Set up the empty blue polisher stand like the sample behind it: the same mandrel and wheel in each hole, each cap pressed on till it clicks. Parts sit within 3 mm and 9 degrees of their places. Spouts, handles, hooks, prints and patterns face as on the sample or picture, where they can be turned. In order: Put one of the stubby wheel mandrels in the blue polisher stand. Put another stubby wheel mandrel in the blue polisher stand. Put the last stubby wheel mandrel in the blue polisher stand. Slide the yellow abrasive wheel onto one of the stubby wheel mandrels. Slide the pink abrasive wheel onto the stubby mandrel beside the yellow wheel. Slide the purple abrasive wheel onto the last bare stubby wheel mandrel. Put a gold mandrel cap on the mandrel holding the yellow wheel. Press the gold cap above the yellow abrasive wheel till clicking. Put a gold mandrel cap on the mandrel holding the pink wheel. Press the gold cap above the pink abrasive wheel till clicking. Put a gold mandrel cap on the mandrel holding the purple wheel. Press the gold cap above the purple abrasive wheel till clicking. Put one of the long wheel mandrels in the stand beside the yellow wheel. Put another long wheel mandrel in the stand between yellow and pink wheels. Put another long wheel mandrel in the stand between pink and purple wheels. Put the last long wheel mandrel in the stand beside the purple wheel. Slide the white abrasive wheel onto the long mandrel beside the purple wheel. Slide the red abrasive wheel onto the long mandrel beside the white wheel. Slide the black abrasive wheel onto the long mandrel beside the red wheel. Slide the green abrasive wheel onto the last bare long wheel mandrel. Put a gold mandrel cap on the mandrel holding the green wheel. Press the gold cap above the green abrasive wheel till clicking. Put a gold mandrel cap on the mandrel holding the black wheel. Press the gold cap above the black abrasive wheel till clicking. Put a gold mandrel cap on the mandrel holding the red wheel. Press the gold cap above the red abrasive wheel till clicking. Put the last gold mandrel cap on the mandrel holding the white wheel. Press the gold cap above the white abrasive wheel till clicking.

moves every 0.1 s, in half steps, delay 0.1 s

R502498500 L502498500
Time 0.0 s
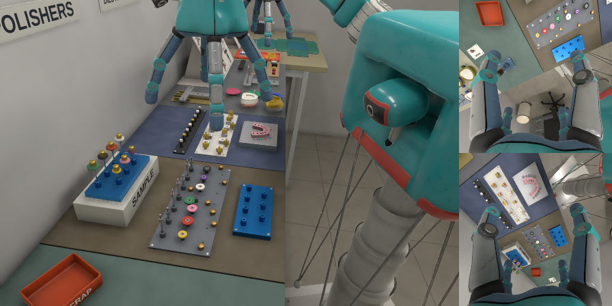C533 R516538438500600500514500401126t500427623i572500623m500572623r428500623e538496506 L493536338501600499485501599126t500573623i573500623m500427623r427500623e550495296

B500500496
B500500484
B500500467
R504496502 L503496504 B500499452
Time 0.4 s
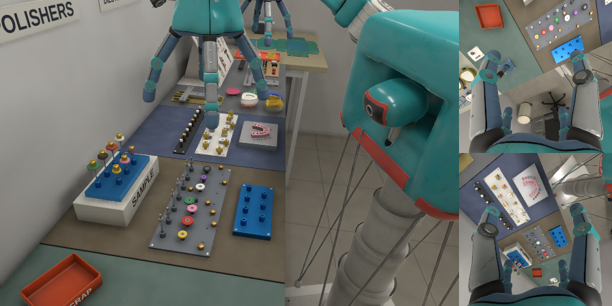C533 R517538440500600500511500401126t500427623i572500623m500572623r428500623e539496507 L491537341501600500488501599126t500573623i573500623m500427623r427500623e549495297

R503496504 L502496504 B500498442
B500496434
B500494430
L500498502 B500492433
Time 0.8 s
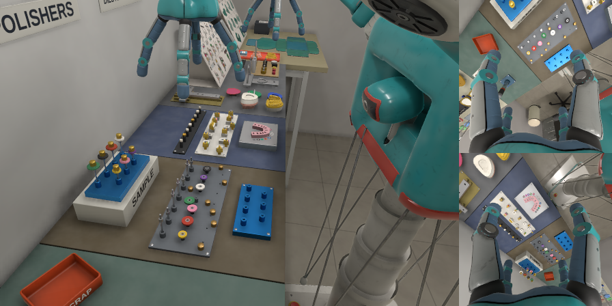C533 R527537455500600500494500400126t500427623i572500623m500572623r428500623e559496516 L483536362501600499506501600126t500573623i573500623m500427623r427500623e533495307

B500489440
L500498500 B500487450
L500498498 B500485462
B500483477
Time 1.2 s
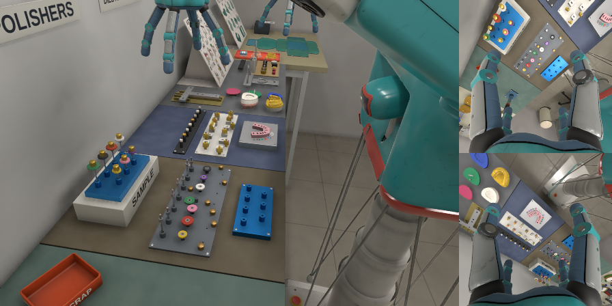C533 R538537467500600500476500403126t500427623i572500623m500572623r428500623e582496521 L479536383501600499523501597126t500573623i573500623m500427623r427500623e517495322

R500498498
L504496497
hold
hold
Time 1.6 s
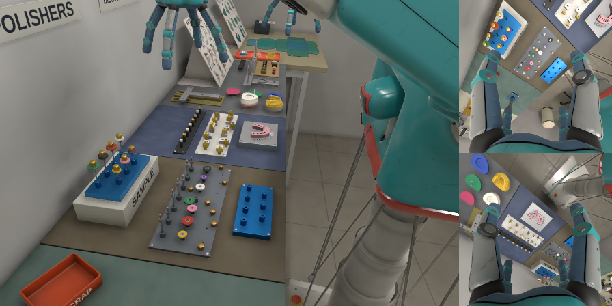C533 R539538468500600500474500403126t500427623i572500623m500572623r428500623e586496522 L478536386501600499525501597126t500573623i573500623m500427623r427500623e515495325

hold
hold
hold
L502502498500490500500t500495500i495500500m500505500r505500500 B500500500
